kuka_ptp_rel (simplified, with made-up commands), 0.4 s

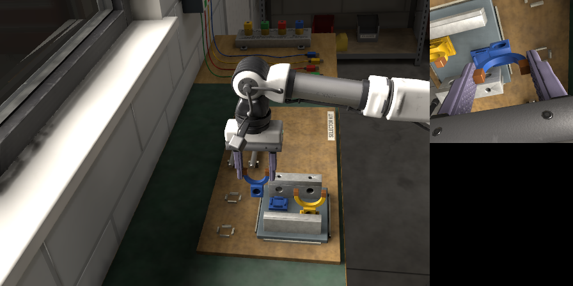R joints -78 107 86 76 75 98 87, 703 365 142, 0 1 -100, 100 4 0, 56. Torso joints 544. Camera 548 1147 782, 24 -79 -57, -97 -23 -9

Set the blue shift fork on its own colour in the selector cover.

PTP_REL {A1 -6.04, A2 0.45, A3 -2.26, A4 11.17, A5 -1.70, A6 -1.08, A7 -5.95}
GRIP(46.5)
